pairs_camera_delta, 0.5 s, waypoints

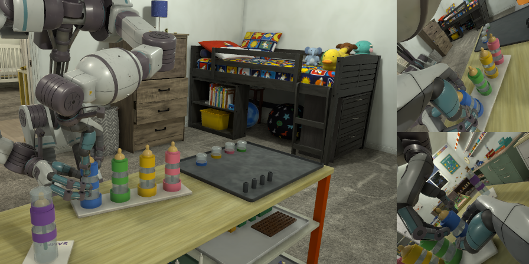R -320 150 1028, 96 25 16, 9 28 -96, 42, tips 22 26 153, 29 88 154, 6 89 154. L -305 95 1014, -4 96 27, -9 27 -96, 43, tips 22 -25 154, 30 -87 155, 5 -89 155. Base. Camera 509, 4 -96 -27

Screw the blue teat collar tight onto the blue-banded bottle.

R: position x=+0 y=+0 z=+0 grip=-15 thumb thumb_x=+2 thumb_y=+36 thumb_z=-11 index index_x=+0 index_y=-23 index_z=-7 middle middle_x=+0 middle_y=-13 middle_z=-4 | L: position x=+0 y=-1 z=+3 rotation rx=+0.9 ry=-22.3 rz=-6.4 grip=+13 thumb thumb_x=+0 thumb_y=+5 thumb_z=-1 index index_x=+0 index_y=-9 index_z=+0 middle middle_x=+0 middle_y=-8 middle_z=+0 | base forward=+0 left=+0 turn_left=+0.0
